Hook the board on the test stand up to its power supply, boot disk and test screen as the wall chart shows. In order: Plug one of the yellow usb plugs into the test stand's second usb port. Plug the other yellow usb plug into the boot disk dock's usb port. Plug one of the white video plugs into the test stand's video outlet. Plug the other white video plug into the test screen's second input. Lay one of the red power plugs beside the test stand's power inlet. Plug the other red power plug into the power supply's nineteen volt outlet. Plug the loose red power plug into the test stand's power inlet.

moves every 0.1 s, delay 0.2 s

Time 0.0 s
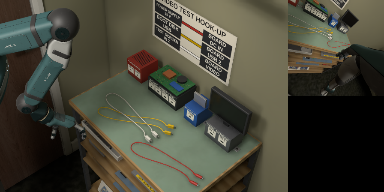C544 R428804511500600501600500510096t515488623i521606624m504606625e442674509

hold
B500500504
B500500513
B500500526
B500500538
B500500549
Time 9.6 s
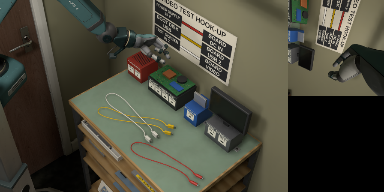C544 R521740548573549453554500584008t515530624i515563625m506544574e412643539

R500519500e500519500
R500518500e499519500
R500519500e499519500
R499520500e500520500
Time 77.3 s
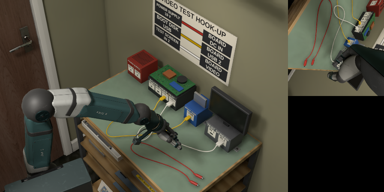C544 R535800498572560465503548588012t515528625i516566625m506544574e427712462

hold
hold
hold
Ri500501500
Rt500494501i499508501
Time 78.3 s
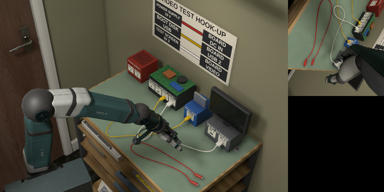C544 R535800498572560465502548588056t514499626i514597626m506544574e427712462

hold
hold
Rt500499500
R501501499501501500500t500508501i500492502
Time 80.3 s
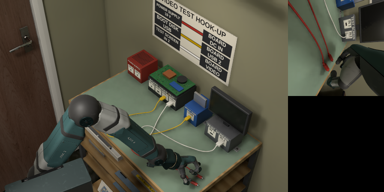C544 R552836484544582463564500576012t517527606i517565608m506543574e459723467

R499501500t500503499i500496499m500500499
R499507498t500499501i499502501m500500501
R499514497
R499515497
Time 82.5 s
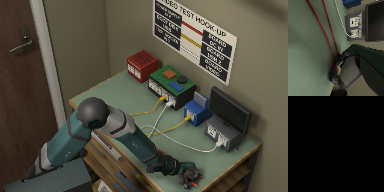C544 R552845483544582463565500576002t517533606i518558608m506543574e464726468

Rm500500497
Rt500506497i501493497m500500497
Rt500506498m500500497
Rm500500497
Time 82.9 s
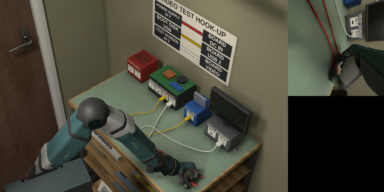C544 R552845483544582463565500576001t518535605i518558607m506543570e464726468

Rm500500497
R500500500
R499488502500499501500m500500497
R497474507499498503500
R490476522496492503500t500504498i501495497m500500497
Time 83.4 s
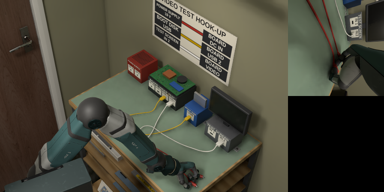C544 R552843484543582463564501576001t518535606i518557608m506543566e463725468

R483487538494486503500t500502499i501497498m500501498
R480495546494484502500m500501499
R479497548494483501500t500503499i501496498
R478498549494483501500t500504498
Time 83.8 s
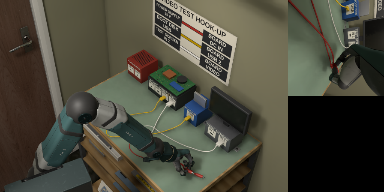C544 R545836497546581465550509586001t518534606i519557608m506544563e455721471

R478498550494483501500t500505498i500495497
R478498551494483501500i501494497
R477498551494482501500t500506497
R477498550494482500500
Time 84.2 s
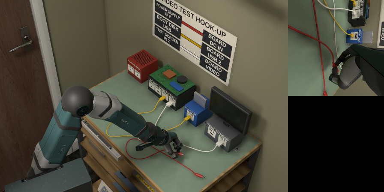C544 R536835518554579470526518595001t518534606i518557608m506544563e451721477

R477499550495483500500t501507497i501492496m500501499
R477499550495483500500
R477499550494483499500
R477498550495483499500
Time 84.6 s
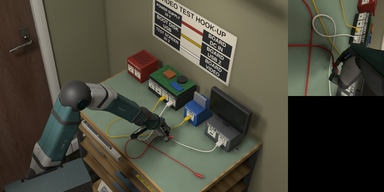C544 R527834539561576478500527596002t518534606i518557608m506545563e449722484

R477498550495483499500
R477498550495484499500
R477498550495484499500
R477498549495484499500
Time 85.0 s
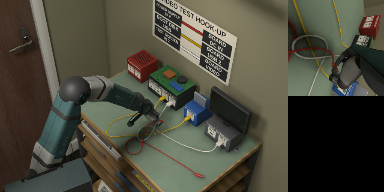C544 R518833561567573488477536591002t518534606i518557608m506545562e447725492

R477498548495484498500
R477498548495485498500
R477498548495485498500
R478498548496486498500
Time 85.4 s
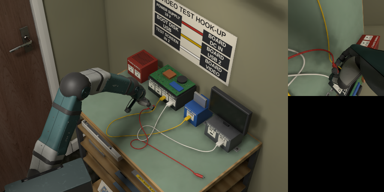C544 R507832585571571500455545577002t518534606i518557608m506545562e446730502

R479499547496487498500
R487503540497490499500
R498507532498494499500
R506510523499497499500
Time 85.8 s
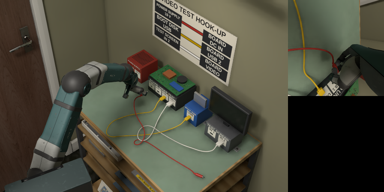C544 R501832602572569508445550567002t518534606i518557608m506545562e445738512

R510511515
R507507508
Rt500506497i501494496
R500499500t500505498i501494497
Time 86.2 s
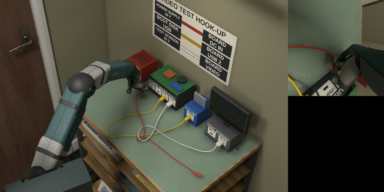C544 R504836609572569508443551564002t518534606i518557608m506545562e447745518

Rt500503499i501496498
R501500500500501500500m500499501
R502499502498503503500m500499502
R504499504496504505500
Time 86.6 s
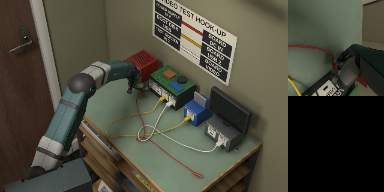C544 R504836609572569509443551565002t518534606i519557608m506545563e448745518

R505500505496504505500
R505500504497503504500
R503500502498502502500
R502500502
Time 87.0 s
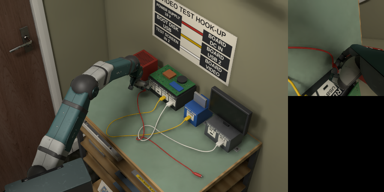C544 R505836611568574500444551565001t518534606i519557608m506544564e450750521

R502500502
hold
R501500501
R502499501
